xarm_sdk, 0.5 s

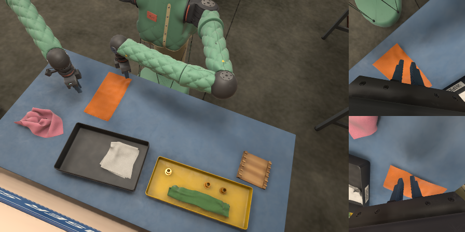R 705 -215 116, 1 15 -99, -77 -62 -10, 19. L 526 -39 116, 2 6 -100, 77 64 5, 19. Base. Camera 1150 373 1089, -45 -8 -89, -35 93 9
right.set_servo_cartesian([705.0, -214.6, 116.1, -174.0, 6.4, -50.4])
right.set_gripper_position(143)
left.set_servo_cartesian([526.2, -38.8, 116.0, 177.2, -1.9, 129.6])
left.set_gripper_position(143)
base.move(0.0, 0.0, 0.0)

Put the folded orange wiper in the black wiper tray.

right.set_servo_cartesian([667.6, -206.1, 103.1, -178.0, 4.9, -68.9])
left.set_servo_cartesian([565.3, -21.4, 102.6, 180.3, 1.4, 110.8])
